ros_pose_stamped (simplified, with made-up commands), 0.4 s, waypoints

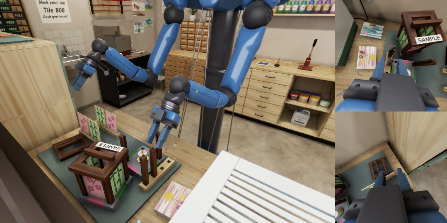R 607 -415 278, 60 -23 -77, -35 -93 0, 35. L 617 96 190, 64 0 -76, -1 -100 0, 35. Base. Camera 979 434 590, -69 -53 -49, -61 79 0
right_pose: {position: {x: 0.6073, y: -0.4155, z: 0.2777}, orientation: {x: 0.924, y: -0.169, z: 0.337, w: 0.062}}
right_gripper: {position: 0.0353}
left_pose: {position: {x: 0.6175, y: 0.0965, z: 0.1897}, orientation: {x: 0.939, y: -0.003, z: 0.343, w: 0.001}}
left_gripper: {position: 0.0346}
base: {forward: 0.0000, left: 0.0000, turn_left: 0.000}

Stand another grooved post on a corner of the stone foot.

right_pose: {position: {x: 0.6074, y: -0.4155, z: 0.2776}, orientation: {x: 0.924, y: -0.169, z: 0.337, w: 0.062}}
left_pose: {position: {x: 0.6354, y: 0.0966, z: 0.1442}, orientation: {x: 0.939, y: -0.003, z: 0.343, w: 0.001}}
